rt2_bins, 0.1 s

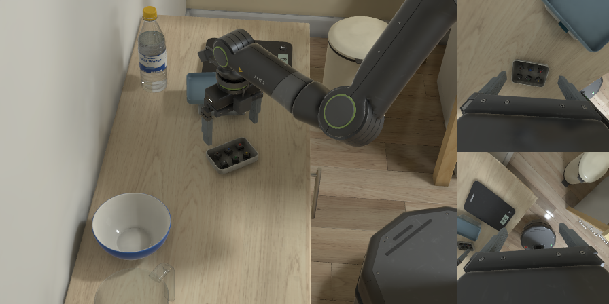R 599 26 277, 0 0 -100, 0 -100 0, 110. L 391 486 77, 2 0 -100, -9 -100 0, 110. Camera -496 1286 1172, 53 -48 -70, -65 -76 2

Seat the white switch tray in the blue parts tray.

0 128 128 128 128 128 128 0 125 130 127 128 129 123 0
